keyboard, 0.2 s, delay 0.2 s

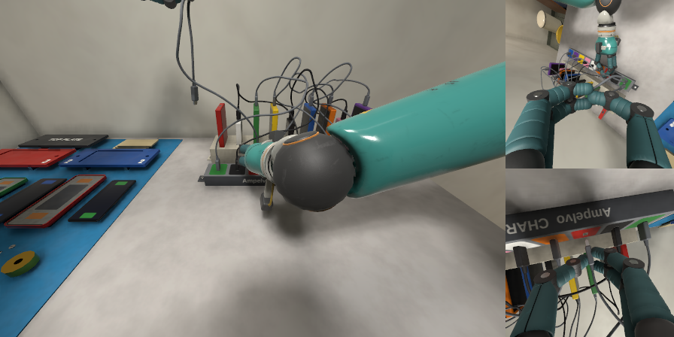R 12 188 344, -18 41 89, -98 -17 -12, 1, tips 0 -9 144, 12 9 146, -12 10 146. L -80 -68 316, 59 80 1, -76 57 -30, 0, tips 0 6 130, 12 -4 131, -12 -3 131. Base. Head 0 33. Camera 259, 0 54 84, 100 0 0

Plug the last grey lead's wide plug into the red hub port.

R> x1 L> a4 f5 k3 q4
